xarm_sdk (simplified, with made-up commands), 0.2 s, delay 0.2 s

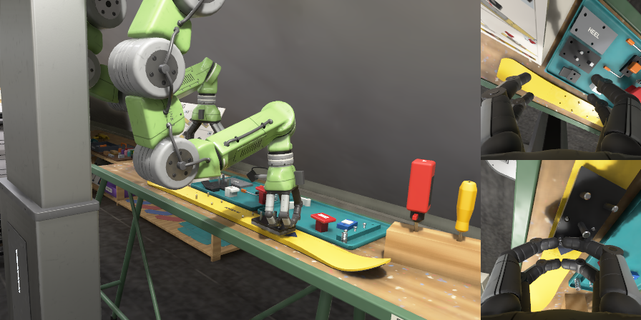R 357 -226 893, 5 -13 -99, 92 38 0, 3, tips 18 -10 131, 18 9 131, -18 7 130, -18 -8 130. L 469 251 996, 0 0 -100, 49 -87 0, 94, tips 18 55 147, 18 -55 147, -18 -55 147, -18 55 147. Base. Camera -366 -865 1249, 65 73 -20, 75 -66 4
right.set_servo_cartesian([356.9, -225.8, 893.5, -179.9, 8.2, 112.4])
right.set_gripper_position(21)
right.move_thumb(18.4, -9.7, 130.6)
right.move_index(18.4, 9.5, 131.0)
right.move_middle(-18.4, 7.2, 130.0)
right.move_ring(-18.4, -7.6, 130.3)
left.set_servo_cartesian([468.7, 251.1, 995.9, -179.9, 0.0, 29.6])
left.set_gripper_position(632)
left.move_thumb(18.4, 55.0, 146.6)
left.move_index(18.4, -54.7, 146.7)
left.move_middle(-18.4, -54.7, 146.7)
left.move_ring(-18.4, 54.8, 146.7)
base.move(0.0, 0.0, 0.0)

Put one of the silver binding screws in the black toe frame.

right.set_servo_cartesian([356.6, -225.0, 894.2, -179.9, 8.2, 112.4])
right.set_gripper_position(43)
right.move_thumb(18.4, -11.4, 130.4)
right.move_index(18.4, 11.9, 131.4)
right.move_middle(-18.4, 9.2, 130.0)
right.move_ring(-18.4, -9.6, 130.3)
left.set_gripper_position(635)
left.move_thumb(18.4, 55.0, 146.2)
left.move_index(18.4, -55.4, 146.7)
left.move_middle(-18.4, -55.4, 146.7)
left.move_ring(-18.4, 55.1, 146.7)
base.move(0.1, -0.1, 0.0)
